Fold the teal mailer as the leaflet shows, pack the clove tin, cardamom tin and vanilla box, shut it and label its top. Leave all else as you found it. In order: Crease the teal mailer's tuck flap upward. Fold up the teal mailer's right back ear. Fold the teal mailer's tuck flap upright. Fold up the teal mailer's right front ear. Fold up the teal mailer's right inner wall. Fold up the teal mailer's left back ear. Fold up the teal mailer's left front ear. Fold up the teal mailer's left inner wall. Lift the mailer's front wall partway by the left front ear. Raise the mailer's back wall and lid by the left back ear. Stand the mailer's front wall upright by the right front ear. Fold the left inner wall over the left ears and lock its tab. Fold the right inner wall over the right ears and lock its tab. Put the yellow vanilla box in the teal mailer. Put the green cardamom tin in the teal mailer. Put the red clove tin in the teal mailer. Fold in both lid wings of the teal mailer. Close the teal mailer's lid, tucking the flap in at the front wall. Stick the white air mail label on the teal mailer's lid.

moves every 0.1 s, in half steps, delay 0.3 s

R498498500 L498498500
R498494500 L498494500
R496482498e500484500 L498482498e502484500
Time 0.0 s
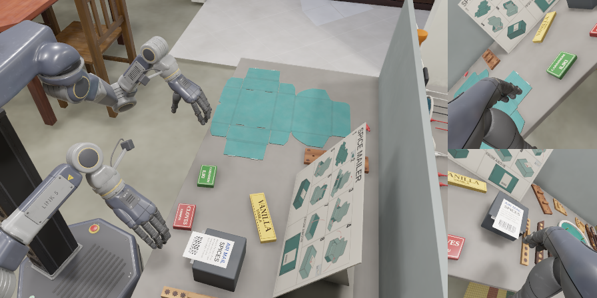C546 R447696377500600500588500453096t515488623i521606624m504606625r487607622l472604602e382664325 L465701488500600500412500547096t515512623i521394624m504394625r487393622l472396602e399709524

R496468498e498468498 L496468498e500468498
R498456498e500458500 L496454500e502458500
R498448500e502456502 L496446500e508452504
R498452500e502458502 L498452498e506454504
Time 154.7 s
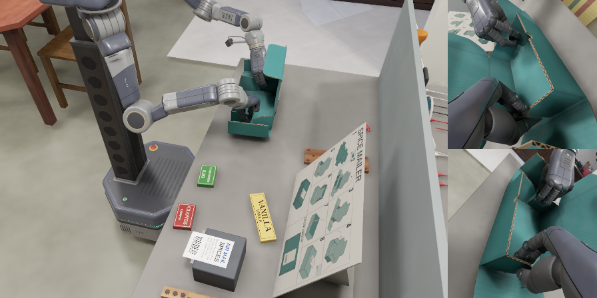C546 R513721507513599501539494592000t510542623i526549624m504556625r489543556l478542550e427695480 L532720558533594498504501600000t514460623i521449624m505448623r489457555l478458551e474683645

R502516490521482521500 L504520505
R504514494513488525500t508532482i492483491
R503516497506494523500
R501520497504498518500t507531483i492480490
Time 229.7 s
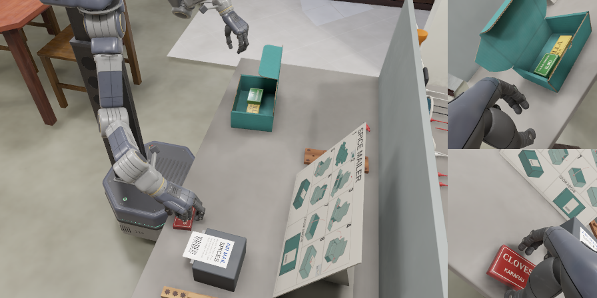C546 R465725407500600500599500487065t515506624i524586625m507587625r490540566l479539559e406694473 L505697587500600500423500564031t515476624i523430625m506430625r490459566l478461560e447686659

Rt500504500i500495500m500495500
Rt500504500i500495500m500495500
Rt500503500i500499500m500499500
Rt500510499i499497500m500497499r500500498l500500499
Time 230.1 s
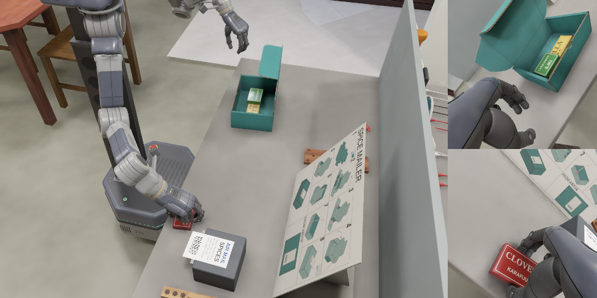C546 R465727407500600500599500487053t515512624i524580625m506580625r490540566l479539559e406695473 L505697587500600500423500564031t515476624i523430625m506430625r490459566l478461560e447686659

Rt501517498i499494499m500494498r500500497l501500497
Rt501518498i499492499m500492498
Rt501518498i499490499m499490498r500500497l501501497
Rt501518497r500500497l501500497
R498494501l500500498
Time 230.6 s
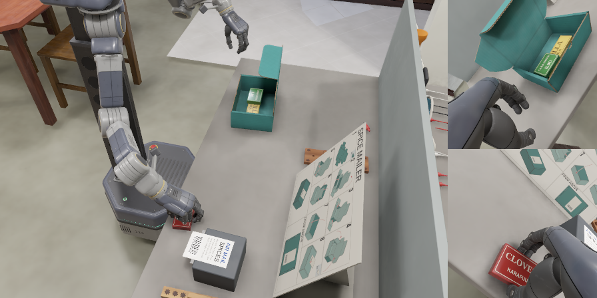C546 R465727407500600500599500487049t515514624i524578626m507578625r490540564l479539558e406695473 L505697587500600500423500564031t515476624i523430625m506430625r490459566l478461560e447686659

R498472501m500491498r500500497l500500498
R499446503
R502420508r500501497l500501498
R507404519
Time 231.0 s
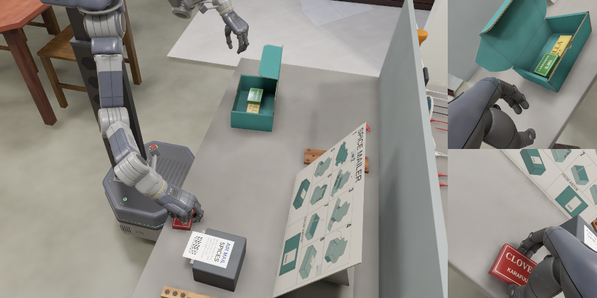C546 R465727407500600500599500487049t515514624i523578626m506578625r491540561l479539555e406695473 L505697587500600500423500564031t515476624i523430625m506430625r490459566l478461560e447686659

R519416546
R532442574r499501499l500501499
R541466589
R544482596e505520535
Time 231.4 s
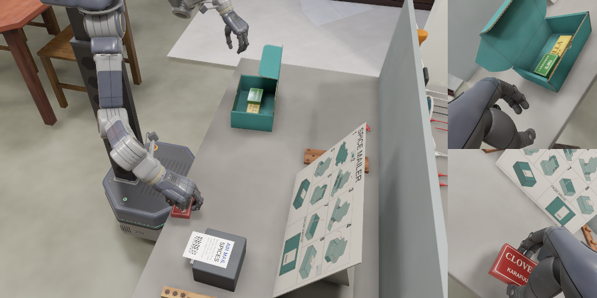C546 R466711409500600500599500487049t515514624i523578626m506578625r491541558l479540553e407692470 L505697587500600500423500564031t515476624i523430625m506430625r490459566l478461560e447686659

R544492601r500501499l500501499e504520538
R543496599502502499500
R543498599
R545498598500502500500
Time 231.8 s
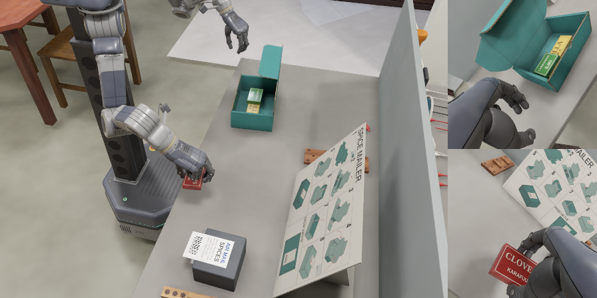C546 R475702427500600499599500487049t515514624i523578626m506578625r490541557l478541552e409696475 L505697587500600500423500564031t515476624i523430625m506430625r490459566l478461560e447686659

R545496598
R543496599
R543498599502500499500
R545498598
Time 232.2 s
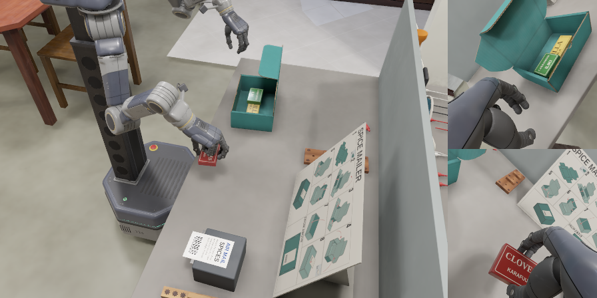C546 R485702449500600500599500485049t515514624i523578626m506578625r490542556l478542551e411700484 L505697587500600500423500564031t515476624i523430625m506430625r490459566l478461560e448686659

R545498598
R542496597500502500500e522496496
R542496597e531492490
R544496596e540490491
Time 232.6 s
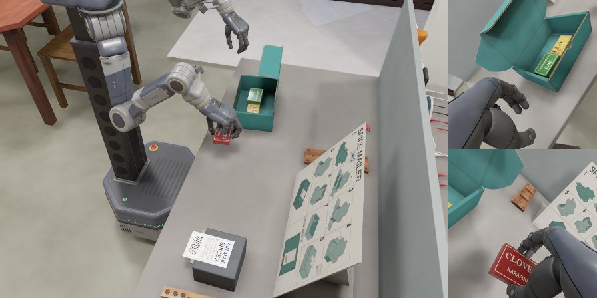C546 R495701471500600500599500485048t515514624i523578626m506578625r490542556l478542551e414701489 L505697587500600500423500564031t515476624i523430625m506430625r490459566l478461560e448686659

R545498598e548488494
R543498599502502499500e555484495
R542500597
R543502593
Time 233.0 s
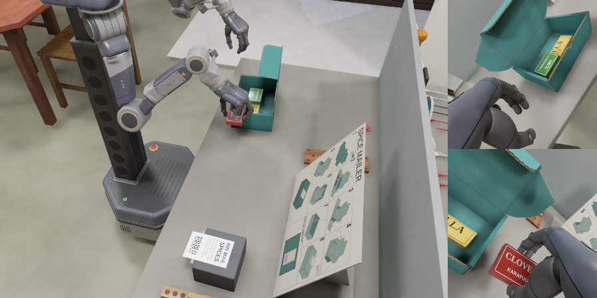C546 R505701492500600500599500484048t515514624i523578626m506578625r490542556l478542551e421700488 L505697587500600500423500564031t515476624i523430625m506430625r490459566l478461560e447686659

R533508573
R522514547
R510512522
hold
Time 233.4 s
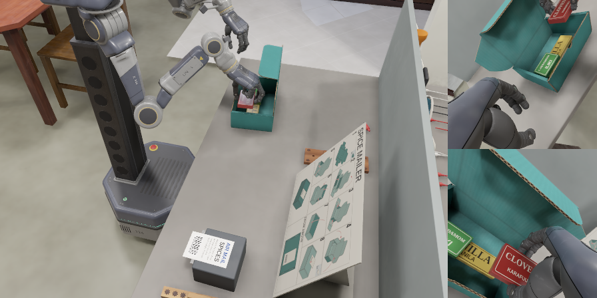C546 R515701514500600500599500483048t515514624i523578626m506578625r490542556l478542551e434696488 L505697587500600500423500564031t515476624i523430625m506430625r490459566l478461560e447686659

hold
hold
R497498499500502500500
hold
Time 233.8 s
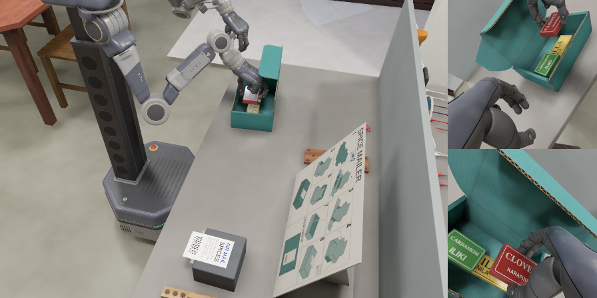C546 R519704521500600500599500483048t515514624i523578626m506578625r490542556l478542551e437695490 L505697588500600500423500564031t515476624i523430625m506430625r490459566l478461560e447686659

R502512499
R507534497
R507562497
R504586498
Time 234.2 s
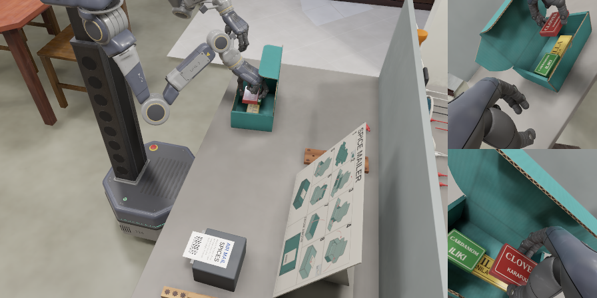C546 R518703521500600500598500482048t515514624i523578626m506578625r490542556l478542551e437695490 L505697587500600500423500564031t515476624i523430625m506430625r490459566l478461560e447686659

R500578500
R497544499
R497514499499500498500
hold
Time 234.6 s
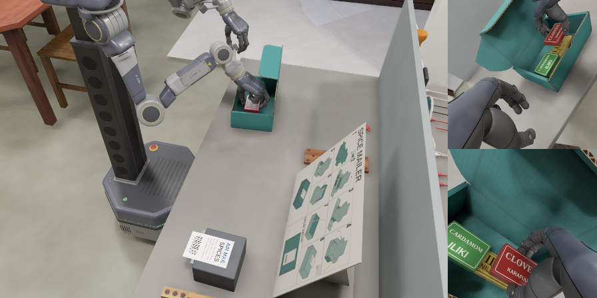C546 R520717520499600500598501482048t515514624i523578626m506578625r490542556l478542551e431698492 L505697587500600500423500564031t515476624i523430625m506430625r490459566l478461560e447686659

hold
hold
hold
hold
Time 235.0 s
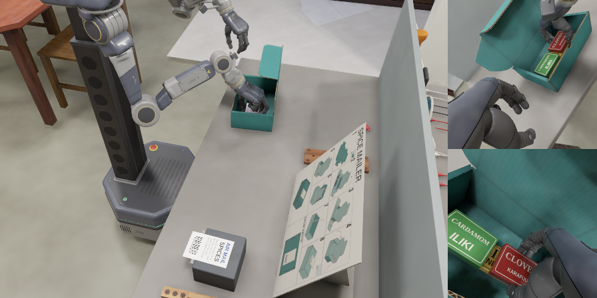C546 R520723520500600500598500482048t515514624i523578626m506578625r490542556l478542551e428700493 L505697587500600500423500564031t515476624i523430625m506430625r490459566l478461560e447686659

R497500497
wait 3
Rt500509499i500495499m500495499
Rt501500500i500499500m500499500
Rt500499500i500502500m500502500
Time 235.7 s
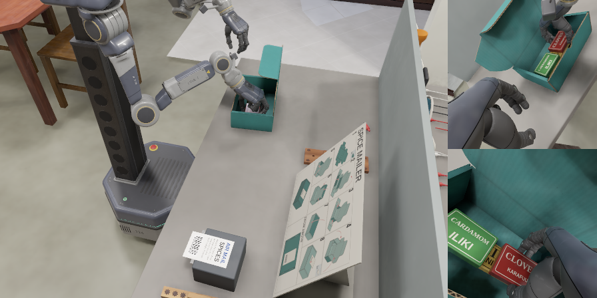C546 R520723520500600500598500482048t515514624i523578626m506578625r490542556l478542551e427700494 L505697587500600500423500564031t515476624i523430625m506430625r490459566l478461560e447686659

Rt500498500i500503500m500503500
Rt500497500i500504500m500504500
Rt500493500i500508500m500507500r500499502l500499501
Rt500490500i500511500m500511500r500497503l500500503
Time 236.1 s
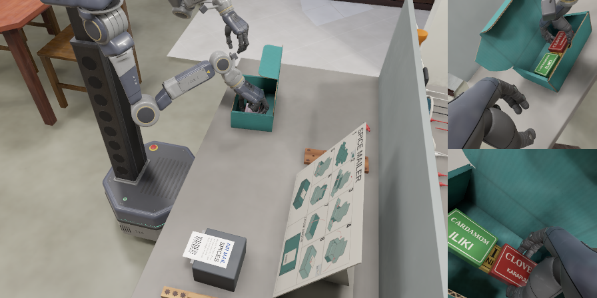C546 R520723520500600500598500482052t515512624i524579626m506579625r490542556l478542551e427700494 L505697587500600500423500564031t515476624i523430625m506430625r490459566l478461560e447686659

Rt500493500r500499506l500499504
Rm500505500l501497504
Rr500499503l501498505
Rr500500502
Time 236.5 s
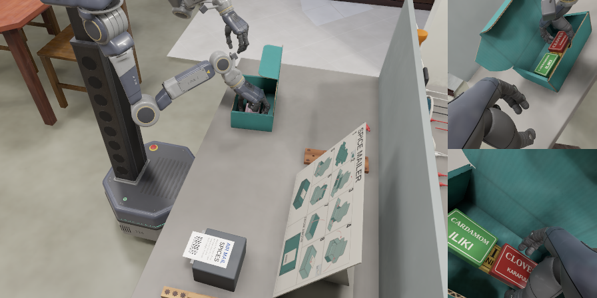C546 R520723520500600500598500482072t515503625i524590626m506590626r490540559l478541554e427700494 L505697587500600500423500564031t515476624i523430625m506430625r490459566l478461560e447686659

Rr500500502
R498498501r500500502l500500502
R498496501r500500502
R497482499r500500502
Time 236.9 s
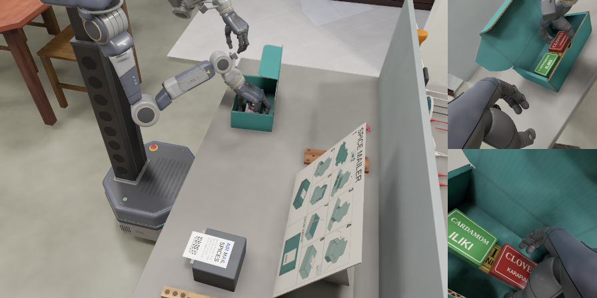C546 R520723520500600500598500482074t515502624i524591626m506591626r490540563l479539558e427700494 L505697587500600500423500564031t515476624i523430625m506430625r490459566l478461560e447686659

R496462500e519490485
R493440499
R490420498
R474418492504500500500
R449432479513500499500
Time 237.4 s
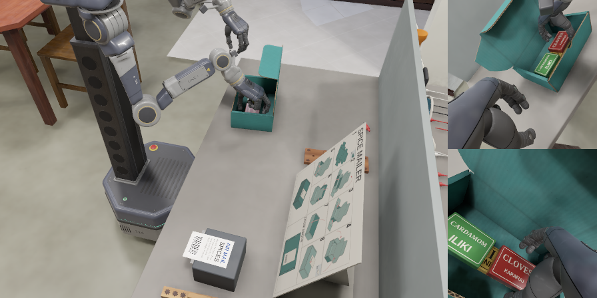C546 R520719520500600500598500482074t515502624i524591626m506591626r490540566l478539560e429699492 L505697588500600500423500564031t515476624i523430625m506430625r490459566l478461560e447686659

R437450459516502497500
R441466434518504496500
R453478416521506497500
R465482408521508497500
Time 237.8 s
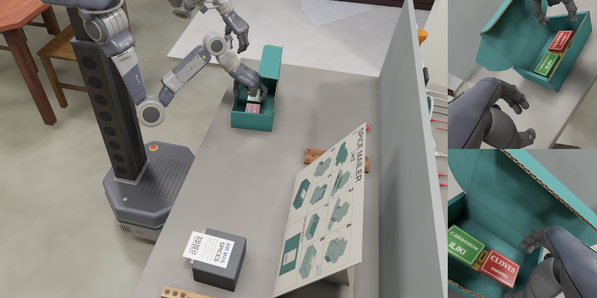C546 R514702518501600504598500482074t515502624i524591626m506591626r490540566l478539560e432697490 L505697588500600500423500564031t515476624i523430625m506430625r490459566l478461560e447686659

R472482416516508497500
R478486433512508497500
R485492458508504498500
R492496484
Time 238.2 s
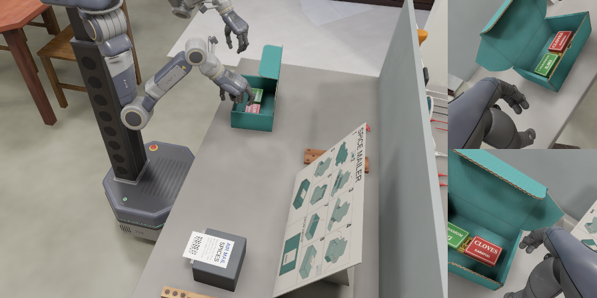C546 R504696502505598519597500478074t515502624i524591626m506591626r490540566l478539560e421701491 L505697587500600500423500564031t515476624i523430625m506430625r490459566l478461560e447686659

R498498496
hold
hold
hold
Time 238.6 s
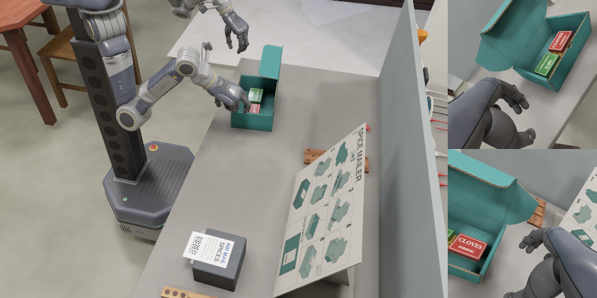C546 R501694492507597525597500475074t515502624i524591626m506591626r490540566l478539560e419701490 L505697587500600500423500564031t515476624i523430625m506430625r490459566l478461560e447686659

hold
R498500501
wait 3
B497497503
B488488511
B478477521
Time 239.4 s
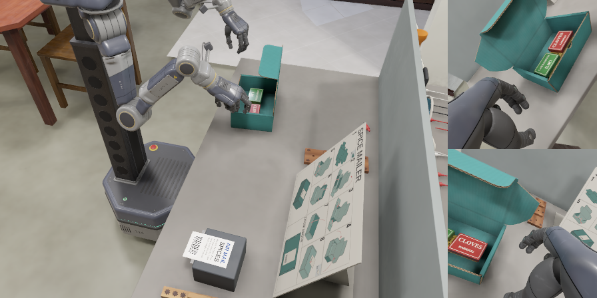C546 R501694492507597525597500475074t515502624i524591626m506591626r490540566l478539560e419701490 L505697587500600500423500564031t515476624i523430625m506430625r490459566l478461560e448686659

B473471526
B475473523
B483483515
hold
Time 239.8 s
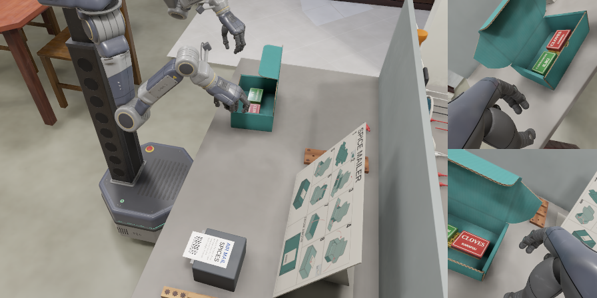C546 R499695493505597525598501478074t515502624i524591626m506591626r490540566l478539560e415701487 L499698588499600500421500561031t515476624i523430625m506430625r490459566l478461560e438686657

hold
hold
hold
hold
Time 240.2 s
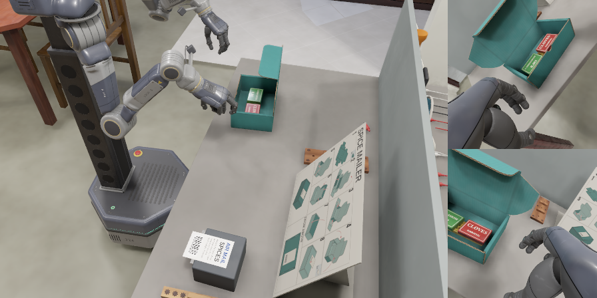C546 R490694489505596526598499483074t515502624i524591626m506591626r490540566l478539560e409701482 L486696585501600500418500557031t515476624i523430625m506430625r490459566l478461560e424686653

hold
hold
hold
hold
